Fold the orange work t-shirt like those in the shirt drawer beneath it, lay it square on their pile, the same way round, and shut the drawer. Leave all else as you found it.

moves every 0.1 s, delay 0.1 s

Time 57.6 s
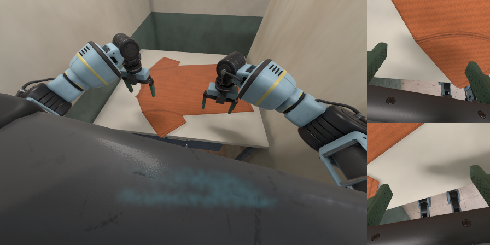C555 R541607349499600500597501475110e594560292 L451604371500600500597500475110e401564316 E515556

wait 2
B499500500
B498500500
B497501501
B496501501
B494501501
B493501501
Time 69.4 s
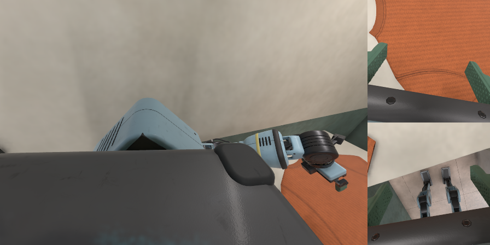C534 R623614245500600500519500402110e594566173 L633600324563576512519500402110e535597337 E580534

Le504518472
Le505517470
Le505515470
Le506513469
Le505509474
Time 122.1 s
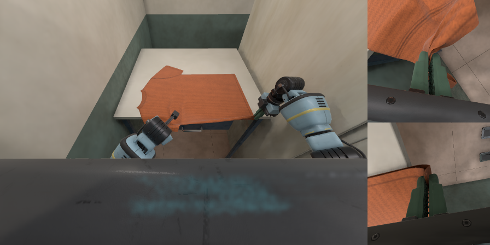C554 R600627360482598503501503400004e615585283 L478622337490583555554551433004e430612268 E500554

R499490510501501503500 L508469524506505500500
R499490513502500503500 L506471528506505500500
R499491514502500503500 L505472530506505501500
R500491514502500502500 L504472531506505501500
R500494515503500501500 L503479533506505501500
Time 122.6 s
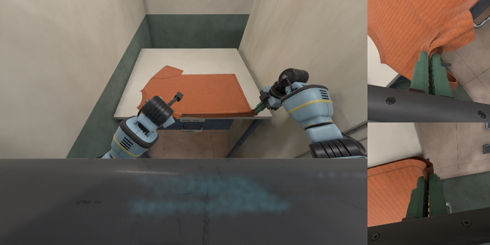C554 R600622366477597505501505400004e613581288 L481606352495577564548558434004e433605281 E500554

R500496516503500500500 L502486536505505501500
R500497517503501500500 L502490537504505501500
R500497517503501500500 L502491537504504501500
R500500515 L502497535502504501500
R500502514502500500500 L501504534500504502500
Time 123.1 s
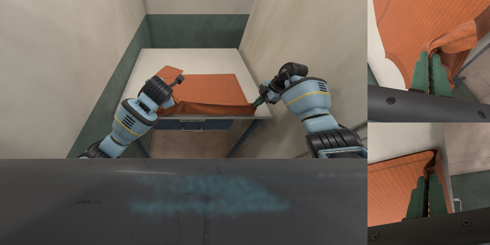C554 R600620375476597509500510400004e609577294 L482599371499572570541564435004e434597290 E500554

R500503513502500500500 L500508534499504503500
R500503513 L500510534498504503500
R500504513 L500516533495504503500
R500507511 L500522531493504504500
R500508510 L500525531492504504500
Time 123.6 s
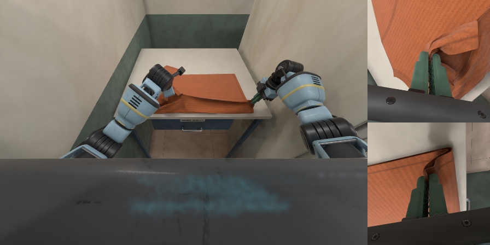C554 R599622382476596511500511401004e604572300 L482605390500576565533562429004e439589298 E500554

R500507509 L500524529492504503500
R500505506 L500515517495503502500
R500502502
L500501499
hold
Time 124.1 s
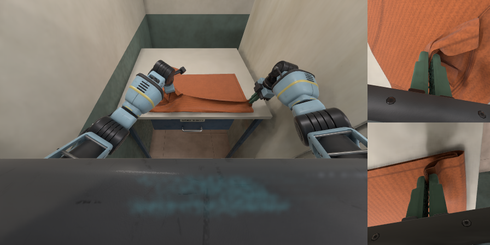C554 R599625385476596511500511401004e601569303 L482612399500581558527556422004e444582303 E500554

hold
hold
hold
L500501500
hold
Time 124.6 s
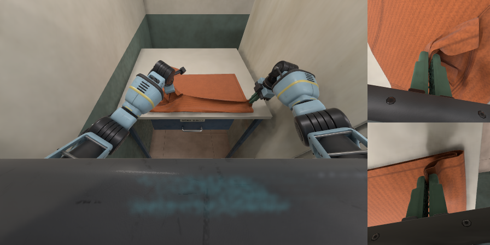C554 R599625385476596511500511401004e601569303 L482613399499581558527556422004e444582303 E500554

hold
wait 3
R500500499 L500499499 B502500500
R500500497 L500500497 B503501499
R500500496 L499501496 B505501499
R499501495 L499501493 B506501499
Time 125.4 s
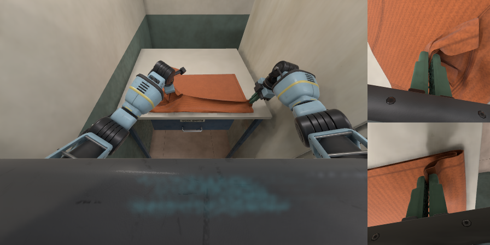C554 R599625384476596511500512401004e602571302 L482613399499581558527556422004e443583302 E500554

R499500494 L499499492500499500500 B508501498
R500500492500499500500 L499501491 B509502498
R500500492e505512491 L499500490 B510502498
R498501491e505512490 L498500488 B511502497
R499501490e507510489 L499501487 B513502497
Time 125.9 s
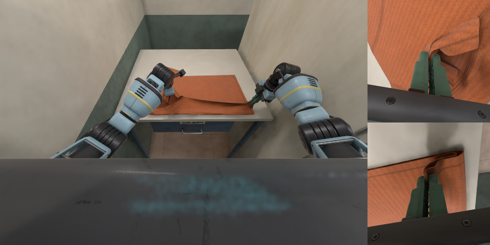C554 R599625380476596511501512401004e605576297 L482613393499581558528556422004e440587300 E500554

R500499489e508509489 L500500487500499500500 B514502497
R499501488500499501500 L499501486 B514502497
R499501487 L498501485 B515503497
R499499487500499500500 L498499484500499500500 B515503496
R498500487 L499500484 B516503496
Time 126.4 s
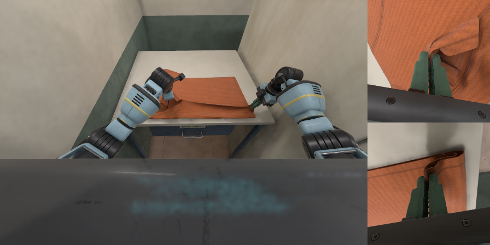C554 R599624374476596511502512401004e610581291 L481613385498581558529556423004e437592296 E500554

R499501487500499500500 L499501484 B516503496
R500500487 L499500484 B516503497
R499500486 L499500484500499500500 B516503497
R500500486500499500500 L499500484 B516502496
R499500487 L499501484499499500500 B516502496
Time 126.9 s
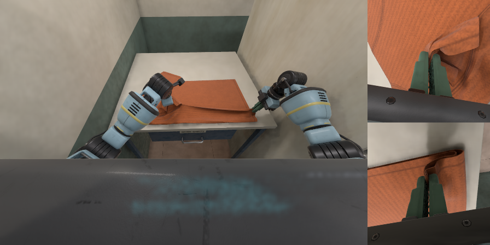C554 R598625366476596511503512401004e615585284 L481613376497581559531556423004e434596292 E500554

R500500488 L499501485 B515503497
R500500489 L499500486 B514503497
R499500489500499500500 L499500486500499500500 B513502497
R499500489 L500499487 B512502497
R500500490e502504492 L500500488 B511502497
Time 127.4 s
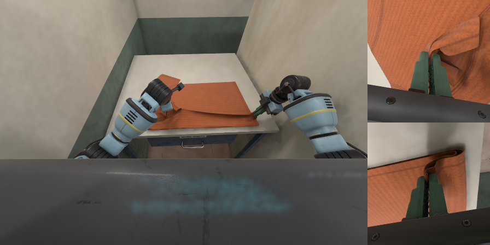C554 R598625360476596511505512401004e618587278 L480613368497581558532556423004e432600288 E500554

R500500491e501504493 L499501489 B511502498
R499500493 L499500491 B509502498
R499501494499499500500 L500501493 B508501498
R500500495 L500500494500499500500 B506501499
R501499496 L500499495 B504501499
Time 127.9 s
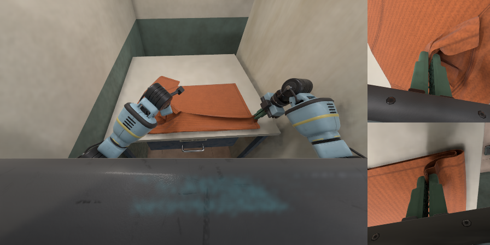C554 R598625356476597510506512401004e619588275 L480613364497581558532556423004e431601285 E500554

R500500497 L500500497 B503501499
L500499498
hold
hold
hold
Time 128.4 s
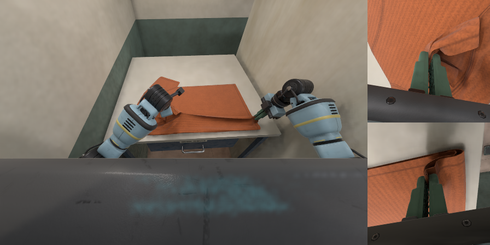C554 R598625355476597510506511401004e619588274 L480613362496581558532556424004e431602285 E500554

hold
hold
hold
R500501501498500500500 L500503502495503500500
R500502502497500499500 L501506504490507500500
R500502503497500498500 L501507505488509500500
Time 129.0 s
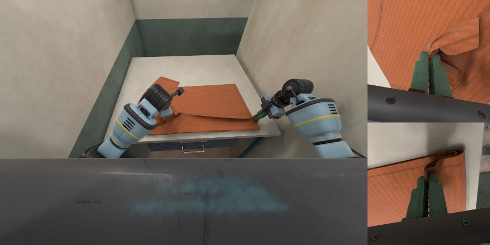C554 R598625355476597508506510401004e619588276 L480614363498584554530552420004e431600287 E500554

R500502502496500499500 L500507504488509500500
R500502502496499499500 L500506504488508501500
R500502502497499499500 L501506504488508501500
R501502502496500499500 L500507505488508500500
R501501502496500498500 L500506505488508500500
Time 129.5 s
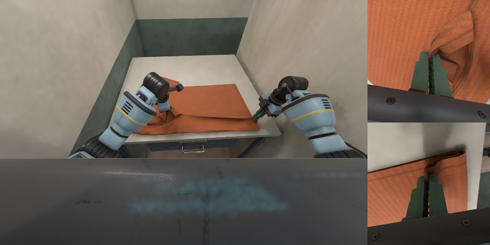C554 R598626356478598501507503400004e616586280 L480617366504594533516532407004e434594293 E500554

R500502502496500498500 L500506504488508500500
R500502502497500499500 L500506504488508500500
R500503503496499499500 L500509504489509500500
R500504503495499499500 L500511505490510499500
R500505503495500500500 L499512506490511499500
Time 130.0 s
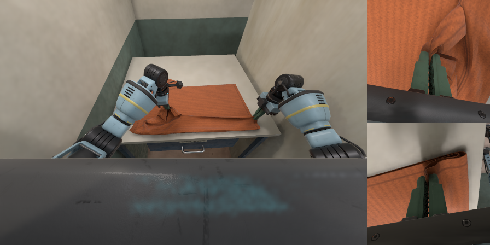C554 R598628358481598493508495400004e613584286 L480622368508599511500511401004e438587300 E500554

R500505503495500500500 L499512506489511499500
R500504503495500500500 L500512506489510499500
R500504503496499499500 L500511506490510499500
R500504503496499499500 L499510505492509499500
R500503503496500500500 L499509505493508499500
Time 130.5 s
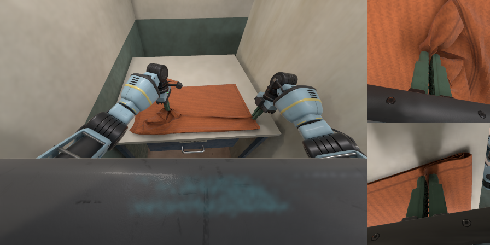C554 R598630359481597485509486401004e609581291 L480628371511599489481491402004e446575307 E500554

R500503502497500500500 L499507504494506499500
L500503501
L500501499499501500500
hold
hold
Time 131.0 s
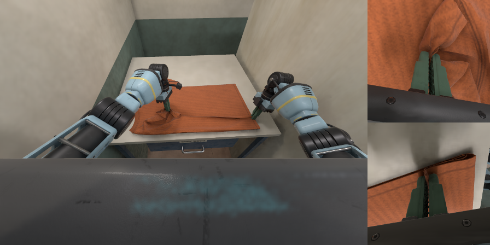C554 R598631360482596481509482402004e607580293 L480631372512598481473485405004e452568309 E500554

hold
R500500500501500501500 L499499499503497502500
R500500500503500501500 L499497498507495504500
R500500499504501501500 L498497496509494505500
R500500499505501502500 L498495495510493505500
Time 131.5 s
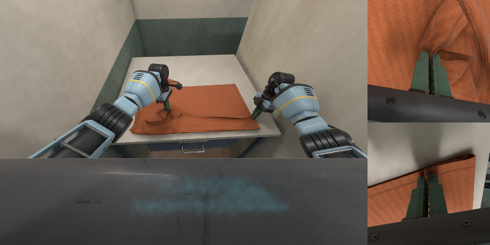C554 R598631360481597484508486401004e609581291 L480630372508599489479490403004e446576306 E500554

R500500499505501502500 L498495495511492505500
R500500499505501502500 L498495495511491506500
R500499500505500502500 L498495495511491506500
R500500500505500502500 L498494495511491506500
R500500500505501502500 L498494495511492506500
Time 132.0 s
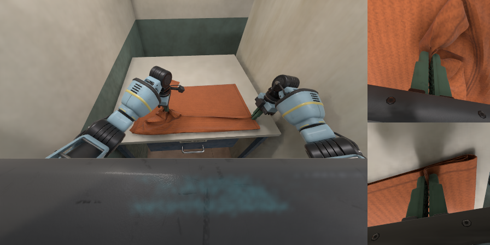C554 R598631360477597494508495400004e613584286 L478627369497599510494510401004e439587300 E500554

R500500499505501502500 L498494495511492506500
R500499499506501502500 L498494494512491506500
R500499499506501502500 L497493494512491506500
R500500500505500502500 L497493495511492506500
R500500500505500502500 L497493495511492506500
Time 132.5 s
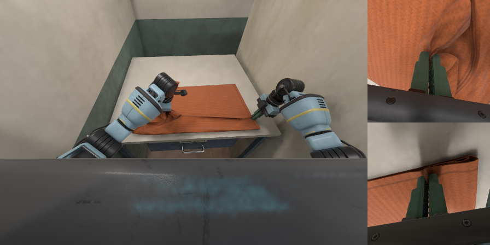C554 R598631359473596504506506400004e616587280 L477623366483594530508531405004e436592296 E500554

R500500500505501502500e501507491 L498495496510493505500
L499497497505496503500
hold
hold
hold
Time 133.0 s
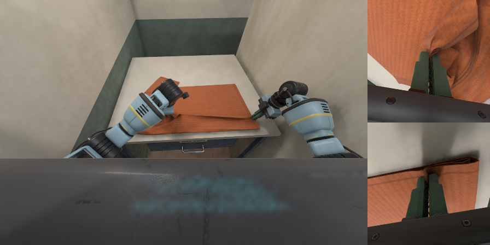C554 R598631360471595509505511401004e616589278 L476621364474589538513542410004e436593295 E500554

hold
hold
Le508507495
Le516513489
Le519514487
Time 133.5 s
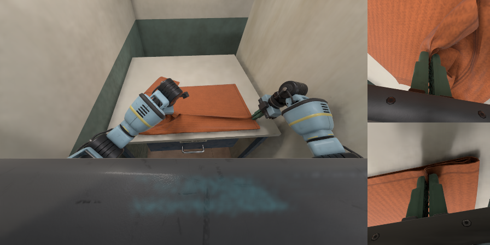C554 R598631359471595509505511401004e616589278 L476621364475589537513541410004e439596292 E500554

Le519512488
Le518510489
hold
hold
hold
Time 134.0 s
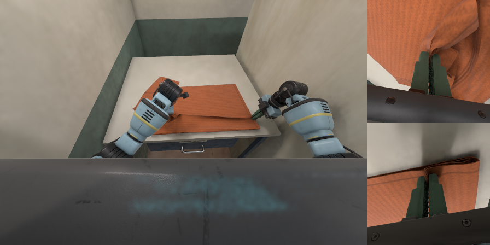C554 R598631360471595509505511401004e616588278 L476621364474589538513542410004e446600288 E500554

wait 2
L500500501
R500500501 L500500502 B499500500
R499501503 L499500503 B497499501
R499500504 L499500504 B495498501
R499499505 L500500506 B494498501
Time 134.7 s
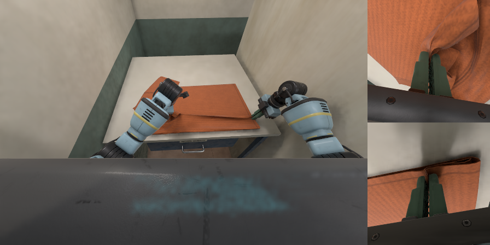C554 R598631360471595509505511401004e616588279 L476621366474589537513542410004e446599289 E500554

R500500506 L500499508 B493497502
R499501508 L499500510 B491497502
R498500509500501499500 L498500511 B489496502
R498499509 L498499511500501500500 B488496503
R499500510 L499499512 B488495503
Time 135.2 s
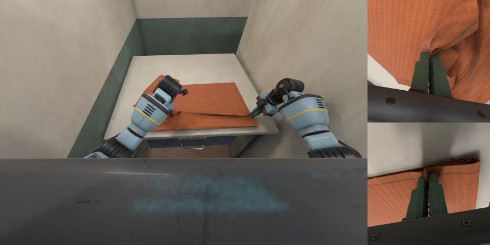C554 R597631365472596509504511401004e613587283 L475621371475589537512541410004e447596292 E500554

R499500512 L499500514501501500500 B487495503
R498500512500501500500 L498501516 B486495503
R498500512 L498500516 B485495503
R498499513501501500500 L498499515500501500500 B485495503
R498500513 L499499515 B485495504
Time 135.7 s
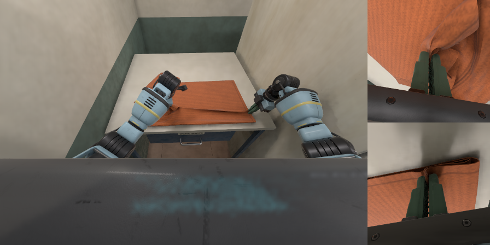C554 R596631372472595510503511401004e609583289 L474621380475589538511542410004e448591296 E500554

R498500513 L499500516 B485494504
R498500513500501500500 L498500516 B485494503
R499500513 L498500515500501500500 B485495503
R498500512 L499499515 B485495503
R498500512500501500500 L498500515501501500500 B486495503
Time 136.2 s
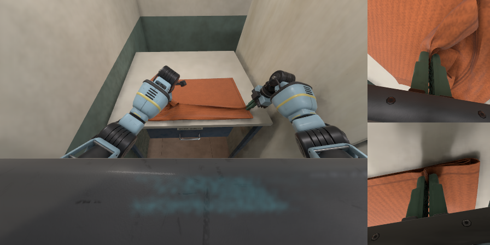C554 R595631379472595510502511401004e604578296 L473621388475589538510541409004e451585301 E500554

R499500512 L499500514 B487495503
R499500510 L499500513 B488496503
R499500509501501499500 L499500511 B490496503
R499500508 L499500509 B491497502
R499500508 L499500509500501500500 B492497502
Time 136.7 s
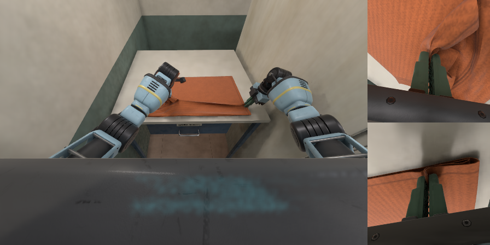C554 R594631384472595511501511401004e599573302 L473621394476589539509542410004e453579304 E500554

R499500506 L500499508 B493497502
R499500504 L500500505 B495498501
R500500503 L500500503 B496499500
L499500502
R500500501
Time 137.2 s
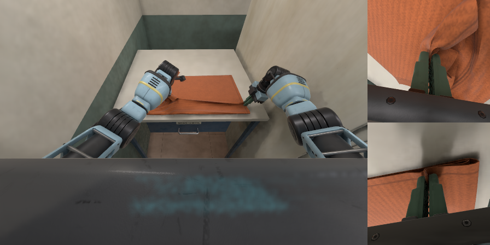C554 R594631386472595511501511401004e597570304 L472621397476589539509542410004e454576306 E500554

hold
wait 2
L500500500
hold
hold
L499495491502499496500
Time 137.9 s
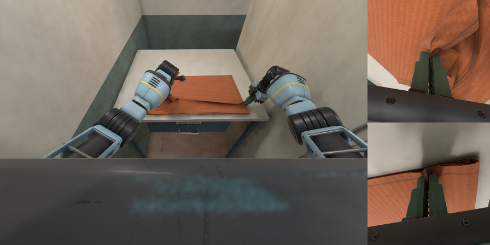C554 R594631386472596511501511401004e597570304 L472621397476589539509542410004e455575306 E500554

L498489482504498493500
L496486476505497491500
L496484474506496490500
L496484473506496489500
L496483472506496489500
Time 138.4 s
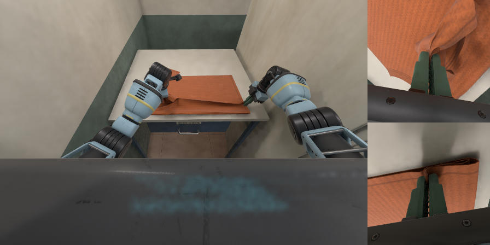C554 R594631386472595511501511401004e597570304 L471613385489587547521549415004e443592296 E500554

L496483472506496489500
L496483472506496490500
L496487473506495491500
L497495473506495493500
L497500474507494495500
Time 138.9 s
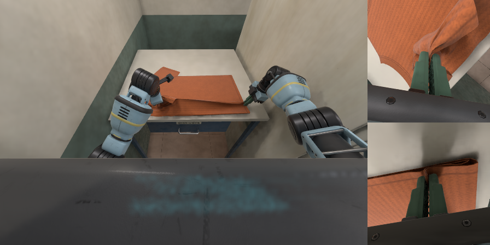C554 R594631386472595511501511401004e597570304 L470606370499582557535554423004e437604283 E500554

L498501474507494496500
L499502474507495496500
L498502473507495496500
L498505474504494497500
L499512475500495499500
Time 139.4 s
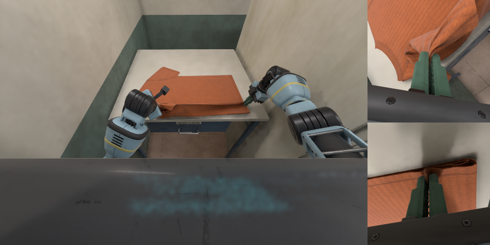C554 R594631386472595511501511401004e597570304 L469608355499575567547559434004e435613268 E500554

L500516476497496499500
L500517476495495499500
L500517475495495499500
L500517475495496500500
L500513481496497500500
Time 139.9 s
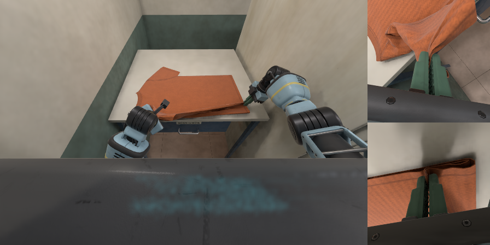C554 R594631386472595511501511401004e597570304 L470617342495579561553554434004e435617258 E500554

L499506491
hold
hold
hold
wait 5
L505505494499499500500
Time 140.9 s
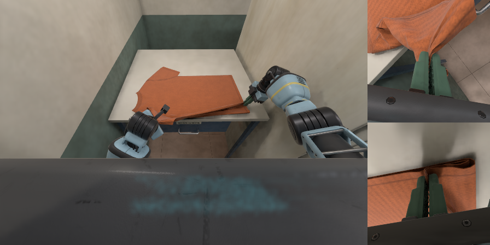C554 R594631386472595511501511401004e597570304 L469618339494580559553553434004e435618256 E500554

L510510488498499500500
L512512486498500500500
L512513486497500500500
L513517484495500500500
L513519483494500500500
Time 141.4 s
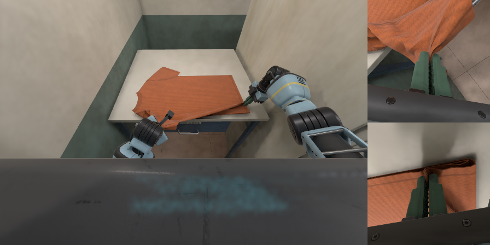C554 R594631386472595511501511401004e597570304 L475624333494583556554550432004e438619250 E500554

L509513489
L503504496
hold
L500500500
hold
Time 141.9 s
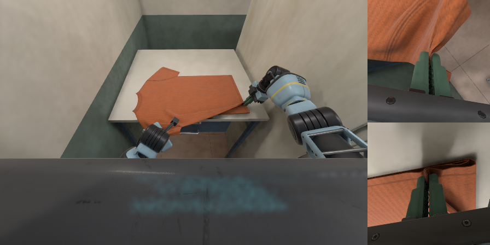C554 R594631386472595511501511401004e597570304 L478629329494585552554547430004e439620248 E500554

hold
hold
hold
hold
hold
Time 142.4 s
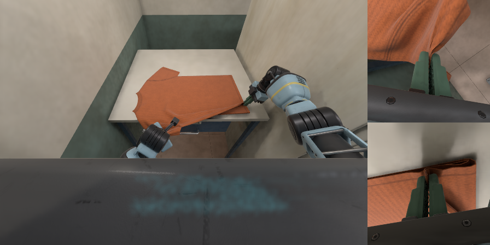C554 R594631386472595511501511401004e597570304 L478629329494585552554547430004e439620248 E500554

hold
L499498501
L495491507502500500500
L491483513504500500500
L490480516504500500500
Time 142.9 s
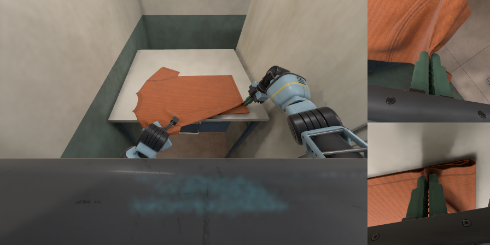C554 R594631386472595511501511401004e597570304 L477626331494584554554548431004e439619251 E500554

L490480517504500500500
L492480521505502501500
L494480525506503502500
L496481526507504502500
L497482526506505502500
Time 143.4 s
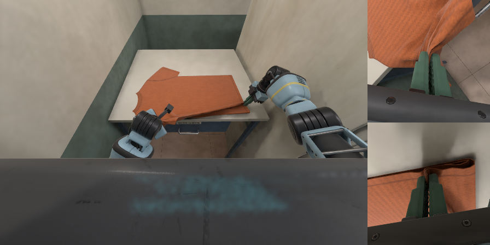C554 R594631386472595511501511401004e597570304 L473615342495578562550555434004e436616260 E500554

L497487524503504502500
L498491524500504502500
L499494523498504501500
L499494523497504501500
L499495523497504502500e506490520
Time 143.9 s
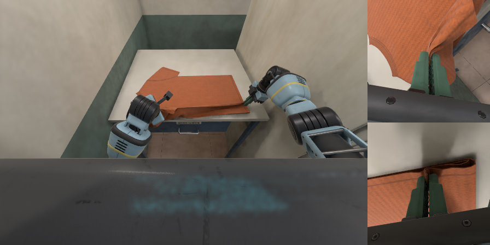C554 R594631386472596511501511401004e597570304 L471609356498577563543558431004e436611272 E500554

L500496524497504502500e506489520
L500501526496505503500
L500505528495506504500
L500508529493506504500
L500509529493506504500
